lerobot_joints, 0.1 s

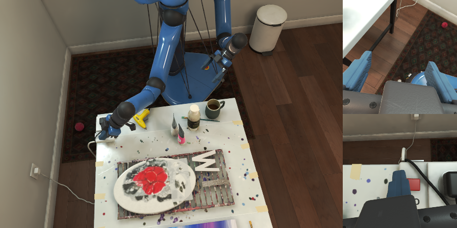R joints 73 46 83 -32 -99 38, 153 -870 790, -38 -54 -75, -82 58 0, 0. L joints -46 34 106 46 -109 -39, 344 -272 800, -28 -68 -67, -93 38 0, 94. Torso joints 342. Camera 772 -1049 1886, -34 37 -86, 78 62 -5
{"right_j1.pos": 73.4, "right_j2.pos": 46.1, "right_j3.pos": 83.3, "right_j4.pos": -32.0, "right_j5.pos": -98.9, "right_j6.pos": 37.9, "right_grip.pos": 0, "left_j1.pos": -45.7, "left_j2.pos": 34.4, "left_j3.pos": 105.6, "left_j4.pos": 45.9, "left_j5.pos": -109.0, "left_j6.pos": -38.6, "left_grip.pos": 100, "t1.pos": 341.8}

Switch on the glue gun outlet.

{"right_j1.pos": 73.4, "right_j2.pos": 45.3, "right_j3.pos": 83.2, "right_j4.pos": -31.9, "right_j5.pos": -98.2, "right_j6.pos": 38.3, "right_grip.pos": 0, "left_j1.pos": -45.7, "left_j2.pos": 34.4, "left_j3.pos": 105.5, "left_j4.pos": 45.8, "left_j5.pos": -109.0, "left_j6.pos": -38.6, "left_grip.pos": 100, "t1.pos": 341.8}
